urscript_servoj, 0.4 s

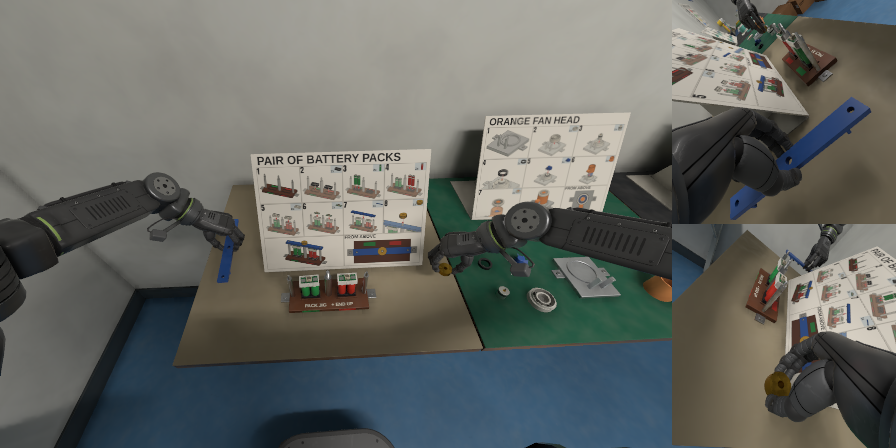R joints 91 72 -115 104 117 -40 -56, 453 -282 81, 0 0 -100, 37 93 -1, 24, tips 13 21 104, 19 57 105, 6 58 104, -8 34 51, -17 33 46. L joints 80 45 -102 65 131 -60 -85, 563 243 66, 0 1 -100, -4 100 1, 20, tips 13 -24 104, 19 -56 105, 5 -56 104, -8 -33 50, -18 -33 46. Torso joints 731. Base. Camera 134 -6 600, 67 -4 -74, -7 -100 0
servoj([1.5854, 1.2651, -2.0133, 1.8179, 2.0353, -0.6905, -0.9775]) # right
rq_move(180) # right
set_thumb([0.013, 0.021, 0.104]) # right
set_index([0.019, 0.057, 0.105]) # right
set_middle([0.006, 0.058, 0.104]) # right
set_ring([-0.008, 0.034, 0.051]) # right
set_little([-0.017, 0.033, 0.046]) # right
servoj([1.3984, 0.7891, -1.7794, 1.1402, 2.2793, -1.0519, -1.4758]) # left
rq_move(193) # left
set_thumb([0.013, -0.024, 0.104]) # left
set_index([0.019, -0.056, 0.105]) # left
set_middle([0.005, -0.056, 0.104]) # left
set_ring([-0.008, -0.033, 0.050]) # left
set_little([-0.018, -0.033, 0.046]) # left
set_torso([0.731])
set_base([0.000, 0.000, 0.0000])

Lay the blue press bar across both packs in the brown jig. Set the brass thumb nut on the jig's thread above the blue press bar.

servoj([1.7876, 1.4230, -2.0046, 2.1865, 1.6234, -0.7399, -0.2545]) # right
rq_move(228) # right
set_thumb([0.014, 0.033, 0.101]) # right
set_index([0.019, 0.051, 0.103]) # right
set_middle([0.005, 0.052, 0.103]) # right
set_ring([-0.008, 0.034, 0.049]) # right
set_little([-0.018, 0.034, 0.044]) # right
servoj([1.5912, 1.0466, -1.9113, 1.6751, 2.0297, -0.7375, -0.8300]) # left
rq_move(239) # left
set_thumb([0.014, -0.034, 0.101]) # left
set_index([0.019, -0.049, 0.103]) # left
set_middle([0.005, -0.052, 0.103]) # left
set_ring([-0.008, -0.034, 0.048]) # left
set_little([-0.018, -0.034, 0.044]) # left
set_base([0.000, 0.000, -0.0001])
